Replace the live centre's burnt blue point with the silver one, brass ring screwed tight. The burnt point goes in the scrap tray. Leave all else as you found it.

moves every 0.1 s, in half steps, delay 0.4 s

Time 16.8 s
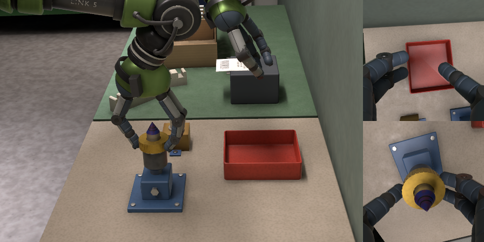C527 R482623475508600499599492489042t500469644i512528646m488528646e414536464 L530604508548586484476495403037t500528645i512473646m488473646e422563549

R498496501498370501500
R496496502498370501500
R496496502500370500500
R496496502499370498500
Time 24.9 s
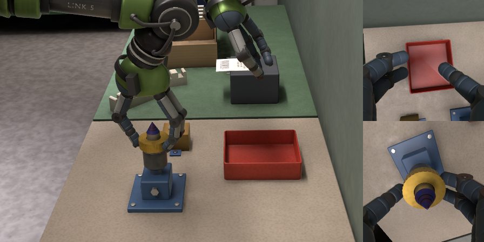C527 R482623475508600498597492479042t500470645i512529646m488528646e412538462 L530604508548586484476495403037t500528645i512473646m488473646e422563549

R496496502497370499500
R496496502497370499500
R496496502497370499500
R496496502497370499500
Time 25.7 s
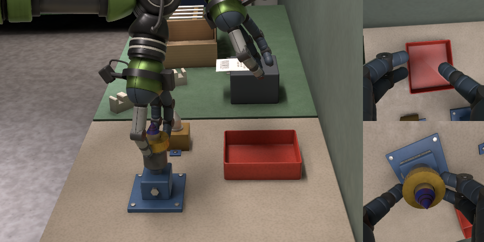C527 R482623475502600508524492597042t500469645i512529646m488528646e404545469 L530605508548586484476495403037t500528645i512473646m488473646e422563549

R496496500499372498500
R496496500499372498500
R496496500501372497500
R496496500500378496500
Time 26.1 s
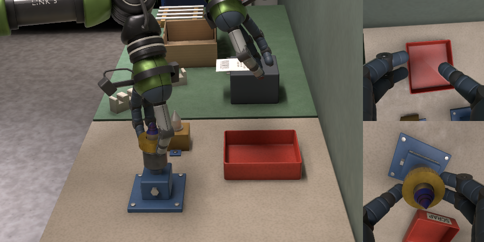C527 R482622476495600507449491586042t500469645i512528646m488528646e393554467 L530605508548586484476495403037t500528645i512473646m488473646e422563549

R496492500500414496500t500531489m500478493
R495490498
R495490498
hold
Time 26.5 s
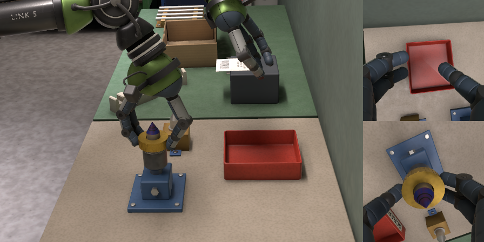C527 R482622476491600502404491526042t500469645i512528646m488527646e385559463 L530605509548586484476495403037t500528645i512473646m488473646e422563549

hold
hold
R499486498500502500500
R499470498500506500500
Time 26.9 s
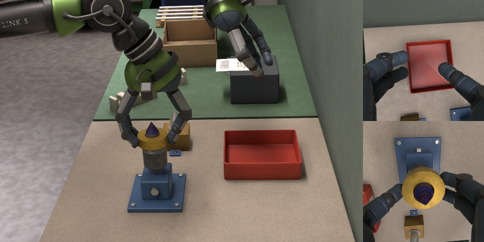C527 R482621476492600499400492498042t500469645i512528646m488527646e383560461 L530604508548586484476495403037t500528645i512473646m488473646e422563549

R500450500500512500500
R496438497501516497500 L494498496502502499500
R489436487503524492500 L479498488504504505500
R478442473503530483500 L460496473507508510500
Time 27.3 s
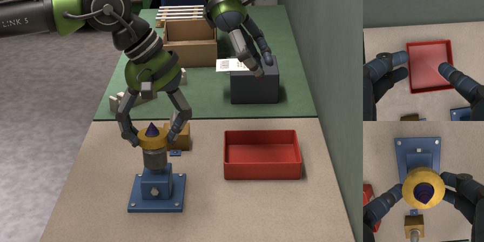C527 R482621476492600499400492498042t500469645i512528646m488528646e383560461 L530605508548586484476495403037t500528645i512473646m488473646e422563549

R469456459506534475500 L433494455509514518500
R463470451506534471500 L412492438513520522500
R459484449507534468500 L399494429516524528500
R458492447507532468500 L394494425517524530500
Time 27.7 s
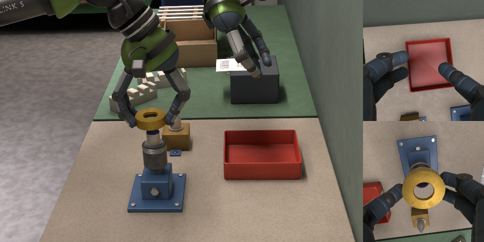C527 R481610475495600501401495510042t500469645i512528646m488528646e382560461 L528605507546587485475496403037t500528645i512473646m488473646e422563549

R459496449506532466500 L395496427517524530500
R459498449506532466500 L395496427517524530500
R459500449506532466500 L396500428517524530500
R459500449506532466500 L398506427517524530500
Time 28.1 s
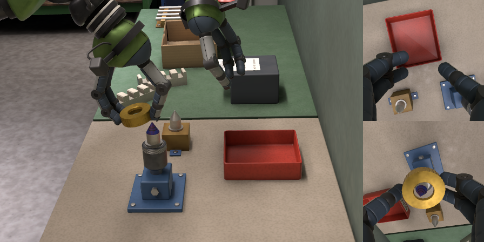C527 R476606466513599504405511530042t500469645i512528646m488528646e369566458 L513604497532594487464500407037t500528645i512473646m488473646e420563546

R463500456503528470500 L406526435514522529500
R470500466504522476500 L419544444511520523500
R481500478502514486500 L445560465508512516500
L473566482504506507500
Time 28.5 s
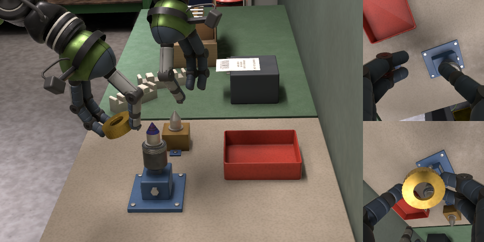C527 R470605458531595503415526546042t500469645i512528646m488528646e353569456 L497604486516598493453502412037t500528645i512473646m488473646e419563541

L491560495
L498548501
L498528501
L498512501
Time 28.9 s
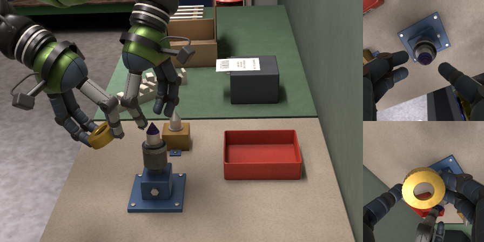C527 R465606452545589500428537558042t500469645i512528646m488528646e341569454 L483611476502600500442501418037t500528645i512473646m488473646e419562536

hold
hold
hold
Lt500496500i500504500m500504500
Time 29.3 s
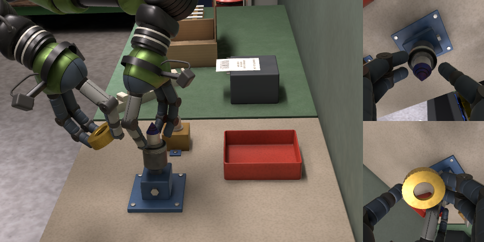C527 R465606451546589499429538559042t500469645i512528646m488528646e341569454 L482620475500600500442501419037t500528645i512473646m488473646e419562536

L501496502t500489500i500512500m500512500
Lt500489500
Lt500489500i500511500m500511500
L498500501t500497499i500503499m500503499
Lt500494497i500504498m500504498
